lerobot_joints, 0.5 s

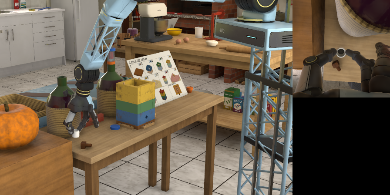R joints 1 80 -29 86 70 17 76, 747 -315 70, 15 -23 -96, -85 -53 -1, 25, tips 0 -26 175, 30 107 170, 0 23 177, -30 107 170. Torso joints 780. Base. Camera 1169 1483 752, -38 -88 -28, -92 39 1
{"j1.pos": 0.7, "j2.pos": 79.5, "j3.pos": -29.1, "j4.pos": 85.5, "j5.pos": 70.1, "j6.pos": 16.7, "j7.pos": 76.4, "grip.pos": 17, "thumb_x.pos": 0.0, "thumb_y.pos": -25.9, "thumb_z.pos": 175.3, "index_x.pos": 30.3, "index_y.pos": 106.7, "index_z.pos": 170.0, "middle_x.pos": 0.0, "middle_y.pos": 22.9, "middle_z.pos": 177.4, "ring_x.pos": -30.3, "ring_y.pos": 106.9, "ring_z.pos": 170.4, "t1.pos": 779.5, "forward.pos": 0.0, "left.pos": 0.0, "turn_left.pos": 0.0}

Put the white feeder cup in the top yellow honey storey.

{"j1.pos": 10.0, "j2.pos": 65.2, "j3.pos": -19.6, "j4.pos": 100.4, "j5.pos": 74.0, "j6.pos": 8.7, "j7.pos": 53.4, "grip.pos": 7, "thumb_x.pos": 0.0, "thumb_y.pos": -14.6, "thumb_z.pos": 171.4, "index_x.pos": 30.3, "index_y.pos": 94.8, "index_z.pos": 176.2, "middle_x.pos": 0.0, "middle_y.pos": 7.6, "middle_z.pos": 172.0, "ring_x.pos": -30.3, "ring_y.pos": 96.8, "ring_z.pos": 175.5, "t1.pos": 779.3, "forward.pos": 0.0, "left.pos": 0.0, "turn_left.pos": 0.0}
